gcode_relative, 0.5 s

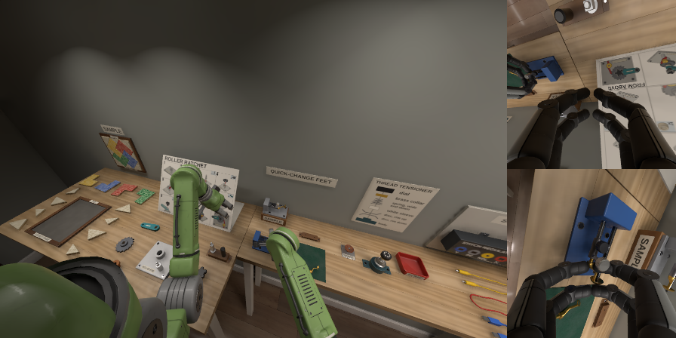R 522 67 34, 50 12 -86, 80 33 51, 4, tips 18 -10 131, 18 10 131, -18 6 130, -18 -7 130. L 521 294 162, 38 -21 -90, 28 95 -11, 4, tips 18 10 147, 18 -10 146, -18 -10 146, -18 10 146. Base. Camera 116 30 712, 77 26 -59, 32 -95 0

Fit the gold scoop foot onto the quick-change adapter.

T1 G91 G1 X-0.1 Y1.8 Z0.2 A-0.1 B0.1 C0.0 S0.0
T2 G91 G1 X0.0 Y0.0 Z0.0 A0.0 B0.0 C0.0 S4.3
